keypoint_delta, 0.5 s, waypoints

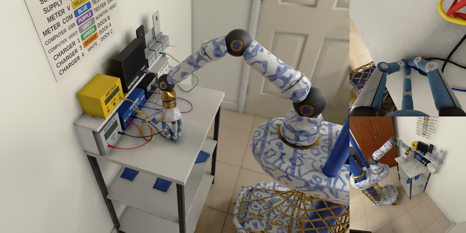R -41 911 862, 9 93 -35, -24 36 90, 1, tips 0 -7 146, 9 3 146, -9 3 146. Base. Camera 1749, -3 67 74, 100 4 0

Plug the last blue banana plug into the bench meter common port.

R504494499500501504502497496t500506497i490496495m510496495 B500500500
